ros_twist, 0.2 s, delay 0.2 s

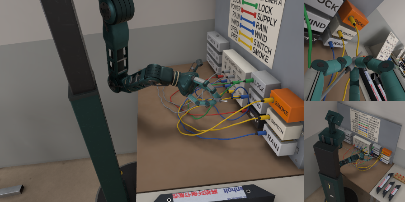R 325 -296 187, 49 -84 -23, -81 -54 24, 11, tips 0 -15 152, 9 5 150, -14 8 152. Base. Camera -55 -872 605, 21 83 -52, 94 -31 -11

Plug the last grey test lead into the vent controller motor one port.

twist: {linear: {x: 0.150, y: 0.166, z: 0.044}, angular: {x: 0.03, y: -0.13, z: 0.63}}
gripper: {position: 0.000}
thumb: {thumb_x: 0.000, thumb_y: 0.000, thumb_z: 0.000}
index: {index_x: 0.000, index_y: 0.000, index_z: 0.000}
middle: {middle_x: 0.000, middle_y: 0.000, middle_z: 0.000}
cmd_vel: {linear: {x: 0.000, y: 0.000}, angular: {z: 0.00}}
